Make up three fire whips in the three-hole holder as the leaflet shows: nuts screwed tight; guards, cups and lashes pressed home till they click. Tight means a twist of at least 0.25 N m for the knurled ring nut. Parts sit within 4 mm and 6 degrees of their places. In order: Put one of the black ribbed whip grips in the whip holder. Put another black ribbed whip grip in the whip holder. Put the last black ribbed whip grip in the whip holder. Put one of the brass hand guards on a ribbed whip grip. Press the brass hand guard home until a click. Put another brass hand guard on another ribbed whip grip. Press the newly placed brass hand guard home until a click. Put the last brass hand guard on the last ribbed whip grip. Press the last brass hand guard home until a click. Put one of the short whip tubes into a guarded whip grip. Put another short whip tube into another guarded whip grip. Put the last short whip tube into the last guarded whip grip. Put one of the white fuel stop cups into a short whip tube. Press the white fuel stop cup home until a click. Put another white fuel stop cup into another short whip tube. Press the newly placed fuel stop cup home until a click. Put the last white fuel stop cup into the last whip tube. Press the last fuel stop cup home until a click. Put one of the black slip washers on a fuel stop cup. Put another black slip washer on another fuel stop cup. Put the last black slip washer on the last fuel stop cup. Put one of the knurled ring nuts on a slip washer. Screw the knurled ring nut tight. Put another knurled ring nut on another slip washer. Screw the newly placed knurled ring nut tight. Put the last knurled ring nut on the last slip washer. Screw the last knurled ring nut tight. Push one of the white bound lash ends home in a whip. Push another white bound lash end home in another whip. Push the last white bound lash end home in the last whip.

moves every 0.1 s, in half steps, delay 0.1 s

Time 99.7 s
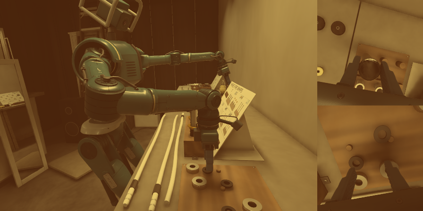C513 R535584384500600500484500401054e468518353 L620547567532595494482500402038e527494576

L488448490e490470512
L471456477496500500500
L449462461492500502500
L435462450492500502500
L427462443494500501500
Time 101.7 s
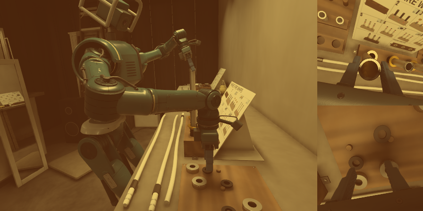C513 R535584384500600500484500401054e468518353 L547515512529593478483482403038e508481595

L465506475e505490493
Le501492497
L496500497
L500498500
hold
L508500498
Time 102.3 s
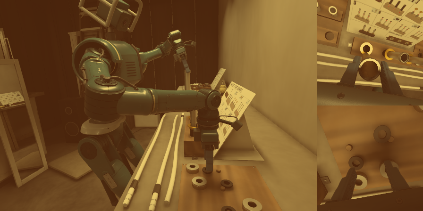C513 R535584384500600500484500401054e468518353 L541516508529593476483480403038e509479594

L521502496
L529506495
L535508494
L529510495
L516514496
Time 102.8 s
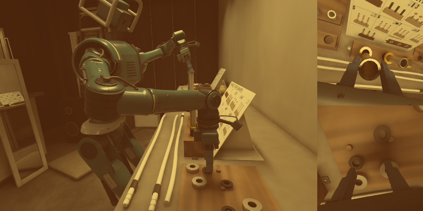C513 R535584384500600500484500401054e468518353 L547518507529593476483480403038e511480592

L508514498
L503516501
L501514502
L501508502
L500506504
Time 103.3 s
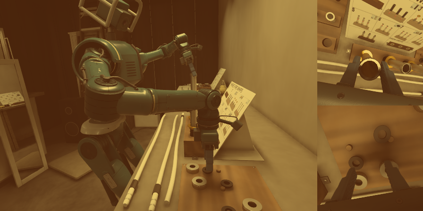C513 R535584384500600500484500401054e468518353 L549522506529593476483480404038e512481592

L501506506500500500500
L500506500504500500500
L499508489511500499500
L497510481514500497500
L495514476517500498500
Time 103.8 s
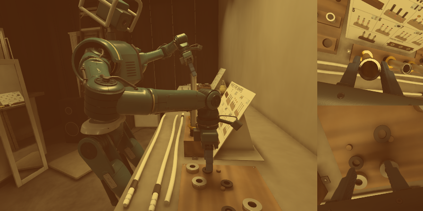C513 R535584384500600500484500401054e468518353 L549522505530593478483483403038e515480589

L496518473517500498500
L499512471516500496500e533476450
L496504475514500497500
L495506480510500497500
L496508488505500497500
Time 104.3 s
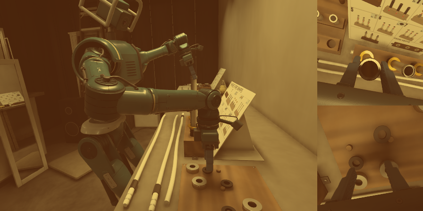C513 R535584384500600500484500401054e468517353 L548525499531595491482497402038e522476579

hold
hold
L500498500500500500500
hold
L500508500
L500526500
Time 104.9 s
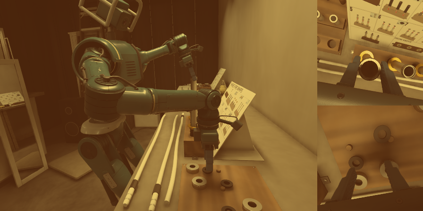C513 R535584384500600500484500401054e468517353 L547526497532594494482500402038e524475576

L500546500
L500560500
L500562500
L500558500
L500546500e504516496
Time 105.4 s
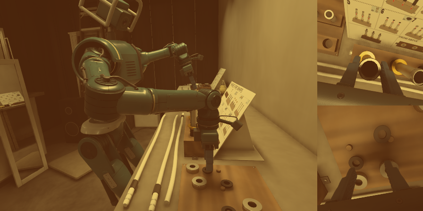C513 R535584384500600500484500401054e468517353 L547539497532594494482499402038e525481576

L500532500
L500518500
hold
L500508500501500502500
hold
